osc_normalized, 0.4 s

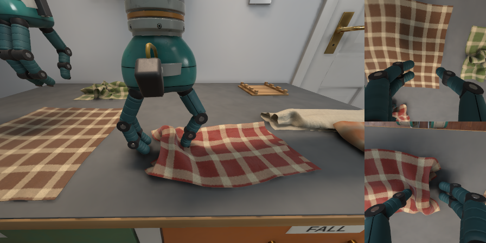R 363 28 201, 1 1 -100, -10 100 1, 50, tips 0 -34 145, 12 33 146, -12 33 146. L 485 279 283, 0 1 -100, 100 1 0, 40, tips 0 29 145, 12 -28 147, -12 -28 147. Base. Head 0 30. Camera 189 0 337, 87 0 -50, 0 -100 0

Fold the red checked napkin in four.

[-0.002, -0.006, -0.042, 0.000, 0.000, 0.000, 0.28, 0.000, 0.024, -0.001, 0.000, -0.020, 0.000, 0.000, -0.020, 0.000, 0.000, 0.000, 0.000, 0.000, 0.000, 0.000, 0.36, 0.000, 0.000, 0.000, 0.000, 0.000, 0.000, 0.000, 0.000, 0.000, 0.000, 0.000, 0.000, 0.000, 0.000]
